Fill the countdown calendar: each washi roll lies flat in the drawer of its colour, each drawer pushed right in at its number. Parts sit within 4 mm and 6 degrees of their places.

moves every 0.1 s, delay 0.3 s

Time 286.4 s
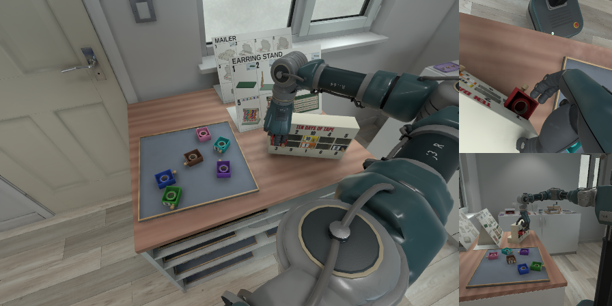C548 R542613376507581559490559420063t515506624i524583626m506583626r490540567l478539559e593548311 E450548

R500506502512500499500t500518500
R500503505511500499500t501520500
R501502506511500498500t500521500
R501502506508500498500t500521499i500497500
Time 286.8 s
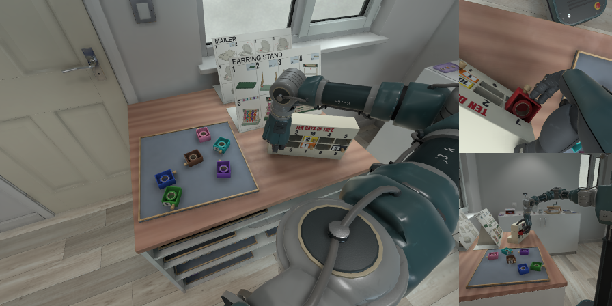C548 R543616376510568573492574433069t515499624i524583626m506583626r490540567l478539559e596547307 E450548

Rt500519499m500496500
Rt500519499
Ri500497500m500496500
Rt501519498i500497500m501496500
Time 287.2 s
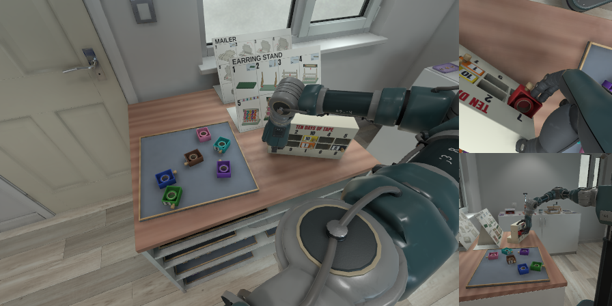C548 R543616378510557582493582444064t515506624i524585625m506586625r490540567l478539559e597546306 E450548

Rt501520498i500497500m501496500
R500502499m501496500
R500500496t501520498m500496500
R500497495498500500500t501521498m500496500
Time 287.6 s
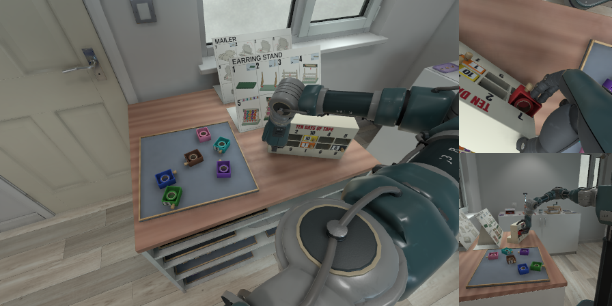C548 R543615379510556582493583444062t515508624i524584625m506584625r490540567l478539559e597546306 E450548

R500494497494500500500m500496500
R500493501490500501500t501513499i500496499m500496499r500500499
R500492505488500501500t501506500i500497500m500498500r500500498l501501499
R501492507487500502500t501502500r500500497l501501498
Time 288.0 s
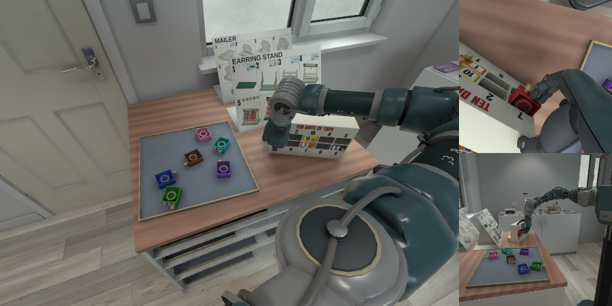C548 R543615378510557582493582444056t515511624i524582625m507582625r490540567l478539559e598546305 E450548

R501492508487500502500t501505500i500496500m500496500
R500494506489500502500t500497500i500499500m500499500r500500501l500500501
R499498501493500501500r500500502
R499503495497500500500
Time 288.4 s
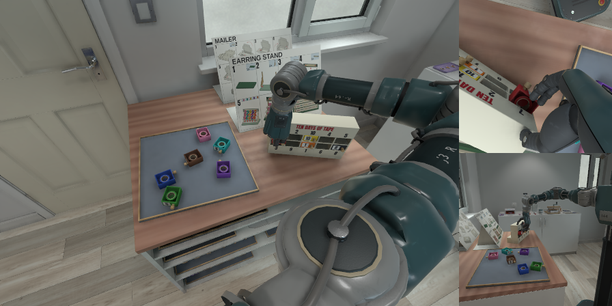C548 R543612379509569572492572431045t515519624i524579625m507579625r490540565l479539558e596547308 E450548

R499506491
R499509490502501500500
R499510491505500499500t500503500
R499513491508500498500t501507500e505501493
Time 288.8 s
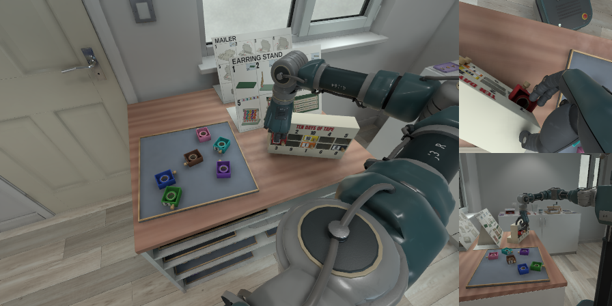C548 R543611380508577563491564424046t515516624i524577625m507578625r490540566l479539559e593548311 E450548

R499515492511500498500t501512500
R499514495512500499500t501518500
R500511499511500499500t501523500
R501508503512500498500t501527499
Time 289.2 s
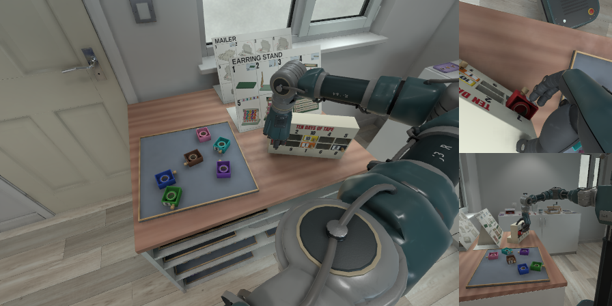C548 R543615377509572569491569429059t514503624i524577625m507578625r490540566l479539559e595547309 E450548

R501506505514500497500t502530499
R501505507516500497500t502533498i500499500
R502506507516500497500t502533497m500497501
R502506506516500498500t502533496i500498500
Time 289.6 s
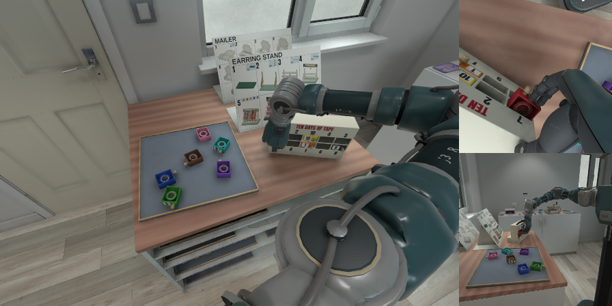C548 R543617378510557581492582443063t514501624i524578625m506579625r490540566l479539559e597546306 E450548

R501507506515500498500t502532495
R501506505510500498500t502532494
R500506503505500499500t503532494m500497500
R500505502t503532493m500496500
